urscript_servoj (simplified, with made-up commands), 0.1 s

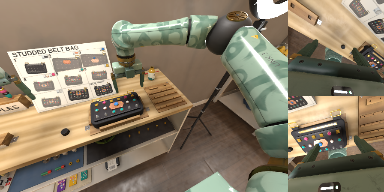R joints 121 23 -106 84 139 -100 89, 558 -107 977, 1 0 -100, -1 -100 0, 110. L joints 104 47 -73 84 143 -139 111, 563 309 1020, 0 0 -100, 35 -94 0, 110. Torso joints 244. Base. Camera 183 -30 1282, 67 -27 -70, -37 -93 0
right: servoj([2.1084, 0.3963, -1.8571, 1.4698, 2.4215, -1.7399, 1.5522])
right: rq_move(1)
left: servoj([1.8095, 0.8192, -1.2688, 1.4665, 2.4947, -2.4333, 1.9453])
left: rq_move(0)
set_torso([0.244])
set_base([0.000, 0.000, 0.0000])

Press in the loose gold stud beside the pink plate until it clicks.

right: servoj([2.1391, 0.5533, -1.8695, 1.5968, 2.4196, -1.7623, 1.5320])
set_base([0.000, 0.000, 0.0002])
